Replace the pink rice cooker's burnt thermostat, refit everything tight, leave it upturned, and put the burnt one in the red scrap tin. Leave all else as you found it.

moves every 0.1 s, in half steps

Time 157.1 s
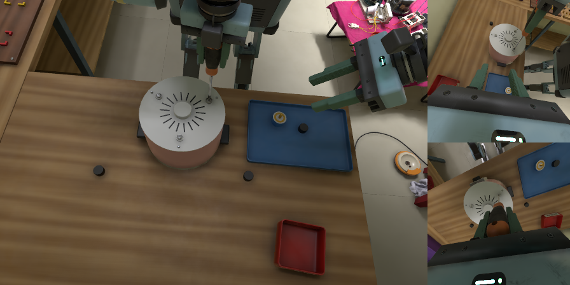C566 R507612345500600500596500471032e430561346 L552603323429571504506500600046e651577368

R500500500500608500500
R500500500500610500500
R500500500500610500500e501470512
R500498500500610500500
R500500500502608500500
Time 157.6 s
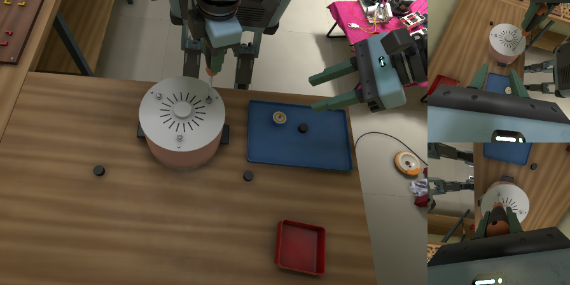C566 R507612345500600500522500402032e430553349 L552603323429571504506500600046e651578368

R500500500500608500500e505468514
R500500500500608500500
R502498500500610500500
R500500500500610500500e509468515
R500500500500608500500
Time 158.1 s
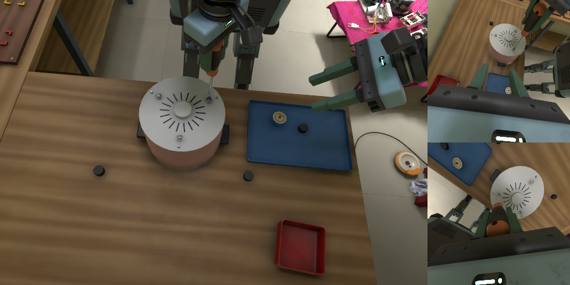C566 R507612345500600500427500432032e432545353 L552603323429571504506500600046e651577368

R500500500500610500500
R500500500500608500500e513462521
R500498500500608500500
R500498500500610500500
R500500500500606500500
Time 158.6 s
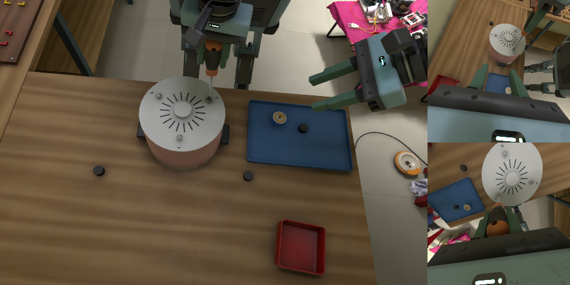C566 R507612345501600499404501529032e435535359 L552603323429571504506500600046e651577368

R500500500500592500500e509486509
R500500500502572500500
R500510500502542500500
R500516500500510500500
R500512500500472500500
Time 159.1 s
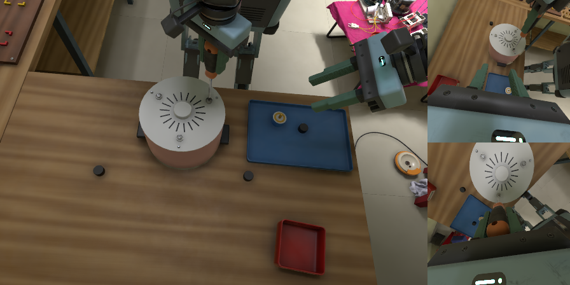C566 R507613345500600500423500564032e436533360 L552603323429571504506500600046e651577368

R500506500500440500500
R500506500500414500500
R500506500500396500500
R498506500500390500500
R498506500500388500500e487536481
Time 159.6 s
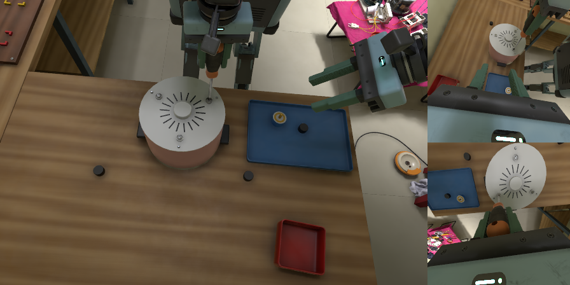C566 R507613345500600499402500482032e433541355 L552603323429571504506500600046e651577368

R498506500500388500500
R500506500502388500500
R500506498502390500500e491536483
R498506500502390498500
R498506500500388498500
